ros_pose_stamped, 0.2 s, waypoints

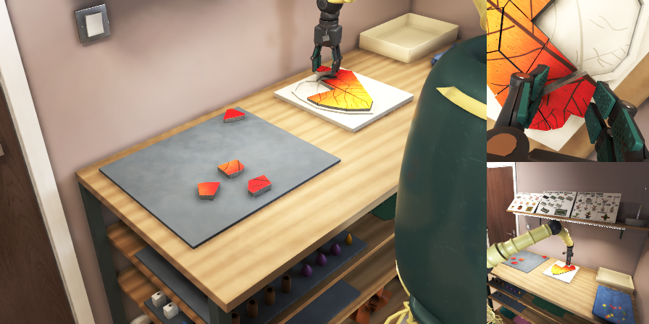R 836 -538 75, 0 0 -100, 97 26 0, 57. Base. Camera -217 861 855, 60 -57 -56, -70 -71 -3
pose: {position: {x: 0.8363, y: -0.5378, z: 0.0748}, orientation: {x: -0.609, y: -0.793, z: -0.002, w: 0.001}}
gripper: {position: 0.0566}
base: {forward: 0.0000, left: 0.0000, turn_left: 0.000}

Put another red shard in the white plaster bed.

pose: {position: {x: 0.8359, y: -0.5434, z: 0.0670}, orientation: {x: -0.610, y: -0.793, z: -0.001, w: -0.002}}
gripper: {position: 0.0481}
base: {forward: -0.0002, left: 0.0001, turn_left: 0.000}
